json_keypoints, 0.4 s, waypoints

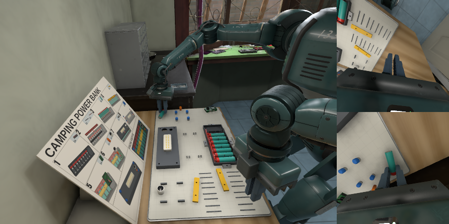R 560 -254 29, 0 1 -100, 94 -33 -1, 17. L 360 296 138, -1 0 -100, -31 95 0, 6. Base. Camera 530 539 499, 0 -86 -52, -100 3 -5
{"right": {"points": [560.5, -254.3, 149.2, 542.6, -247.5, 29.3, 577.5, -259.7, 29.1]}, "left": {"points": [361.2, 296.4, 257.9, 356.5, 308.7, 138.0, 364.4, 284.2, 137.9]}, "base": [0.0, 0.0, 0.000]}

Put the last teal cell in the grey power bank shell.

{"right": {"points": [548.7, -243.9, 176.4, 540.2, -241.7, 56.3, 559.7, -246.3, 56.5]}, "left": {"points": [361.8, 296.1, 258.2, 356.9, 309.5, 138.2, 365.4, 283.0, 138.2]}, "base": [-0.4, -0.3, 0.000]}
